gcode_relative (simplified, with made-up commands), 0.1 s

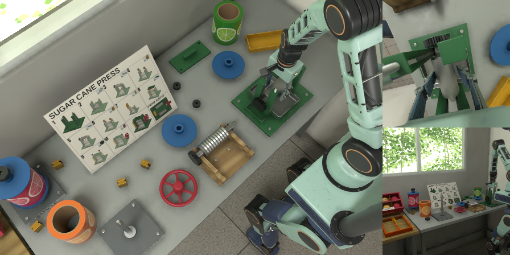R 386 -106 862, -2 0 -100, 100 6 -2, 64. Base. Camera 73 539 1982, 32 -25 -91, -64 -77 -1

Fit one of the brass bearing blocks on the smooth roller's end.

G91 G1 X-0.4 Y0.3 Z5.5 A-0.6 B-0.1 C-0.1 S64.6
